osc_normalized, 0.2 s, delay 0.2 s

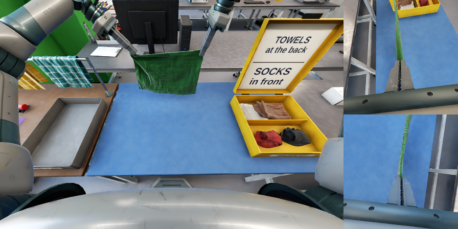R 719 -151 364, 0 24 -97, 100 -1 0, 3. L 719 190 372, -1 -64 -77, -100 0 1, 3. Base. Head 0 54. Camera 131 0 656, 58 0 -82, 0 -100 0

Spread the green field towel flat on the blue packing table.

[0.000, 0.004, -0.110, 0.000, 0.000, 0.000, 1.00, 0.001, -0.003, -0.097, -0.002, -0.004, -0.007, 0.96, 0.000, 0.000, 0.000, 0.000, 0.000]
